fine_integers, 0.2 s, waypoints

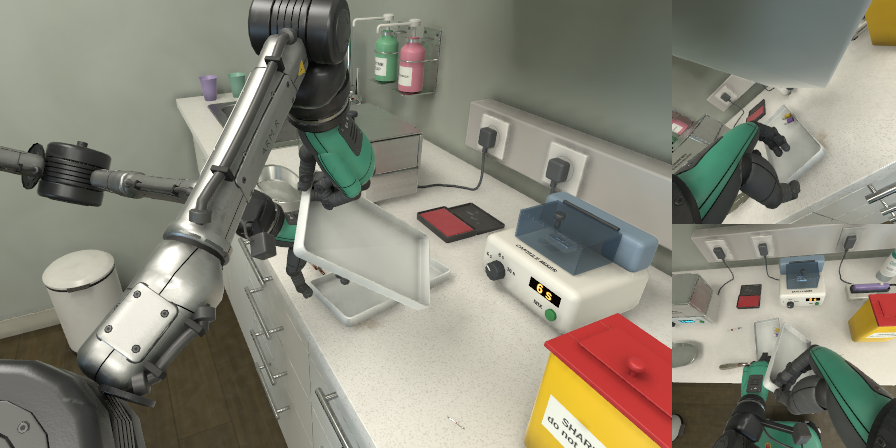R 551 -52 250, -26 62 -74, 83 -25 -49, 0, tips 15 41 124, 24 52 126, 7 54 125, -10 43 56, -22 42 51. L 590 9 52, 18 2 -98, -98 -2 -18, 44, tips 15 -17 124, 23 -76 125, 6 -76 125, -10 -41 64, -22 -40 58. Camera 370 -528 491, 35 79 -50, 91 -41 -1
55055,-5240,25037,-20375,-12968,-1591,0,1545,4077,12432,2399,5205,12614,669,5395,12530,-1003,4270,5564,-2179,4158,5052,59042,942,5198,-21426,20907,-1732,4428,1517,-1695,12408,2346,-7622,12546,613,-7625,12533,-969,-4075,6429,-2177,-3973,5771

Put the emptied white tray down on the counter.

54805,-5932,23259,-20997,-14543,-1655,50,2262,6843,11139,1838,3324,11688,591,4440,12058,-1052,4222,5598,-2142,4157,5057,57685,3901,8558,-21420,20923,-1717,4399,1531,-1642,12399,2309,-7533,12542,616,-7636,12529,-969,-4075,6629,-2093,-3971,5720
